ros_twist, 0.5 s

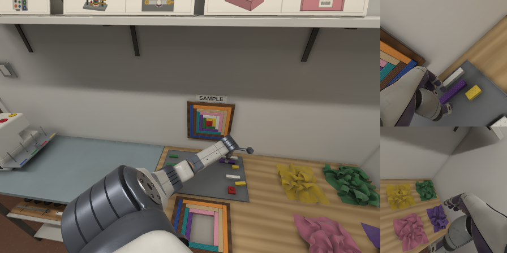R 595 35 522, 0 0 -100, 100 0 0, 96, tips 15 -12 123, 21 106 124, 4 106 125, -13 107 122, -28 104 102. L 603 516 56, -1 2 -100, -72 -70 0, 13, tips 15 -27 124, 15 -67 125, 7 -44 74, -10 -40 66, -21 -39 59. Base. Camera 96 75 739, 42 70 -58, 86 -52 0

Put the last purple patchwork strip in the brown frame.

right_twist: {linear: {x: 0.000, y: 0.000, z: 0.000}, angular: {x: 0.00, y: 0.00, z: 0.00}}
right_gripper: {position: 0.096}
right_thumb: {thumb_x: 0.000, thumb_y: 0.000, thumb_z: 0.000}
right_index: {index_x: 0.000, index_y: 0.000, index_z: 0.000}
right_middle: {middle_x: 0.000, middle_y: 0.000, middle_z: 0.000}
right_ring: {ring_x: 0.000, ring_y: 0.000, ring_z: 0.000}
right_little: {little_x: 0.000, little_y: 0.000, little_z: 0.000}
left_twist: {linear: {x: 0.028, y: 0.015, z: -0.024}, angular: {x: 0.01, y: -0.05, z: 0.18}}
left_gripper: {position: 0.013}
left_thumb: {thumb_x: 0.000, thumb_y: 0.000, thumb_z: 0.000}
left_index: {index_x: 0.000, index_y: 0.000, index_z: 0.000}
left_middle: {middle_x: 0.000, middle_y: 0.000, middle_z: 0.000}
left_ring: {ring_x: 0.000, ring_y: 0.000, ring_z: 0.000}
left_little: {little_x: 0.000, little_y: 0.000, little_z: 0.000}
cmd_vel: {linear: {x: 0.000, y: 0.000}, angular: {z: 0.000}}
